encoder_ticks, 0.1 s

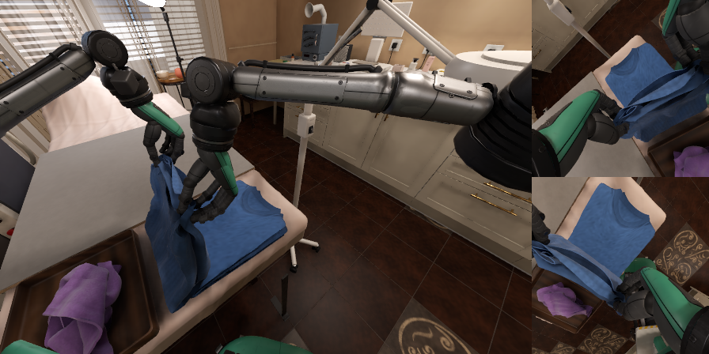R joints 111 0 -90 87 117 -80 128, 313 209 1033, -62 54 -57, 43 -38 -82, 4, tips 13 39 124, 22 57 125, 4 58 125, -13 52 122, -27 53 109. L joints 86 72 -59 105 93 -103 -9, 425 343 1037, -37 32 -87, -65 58 49, 5, tips 18 -39 123, 21 -59 126, 4 -59 125, -13 -54 122, -27 -56 109. Torso joints 236. Base. Head 12 35. Camera 145 18 1293, 72 17 -68, 20 -98 -3
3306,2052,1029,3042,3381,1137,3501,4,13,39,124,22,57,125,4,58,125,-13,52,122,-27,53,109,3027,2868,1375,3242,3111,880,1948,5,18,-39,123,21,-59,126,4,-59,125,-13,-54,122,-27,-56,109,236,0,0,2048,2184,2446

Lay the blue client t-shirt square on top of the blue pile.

3293,2072,1006,3049,3363,1142,3480,0,16,53,119,20,48,122,4,55,123,-12,52,122,-27,54,109,3017,2821,1356,3218,3075,885,1961,0,17,-51,119,20,-50,123,4,-56,123,-13,-54,122,-27,-56,109,235,0,0,2048,2183,2446
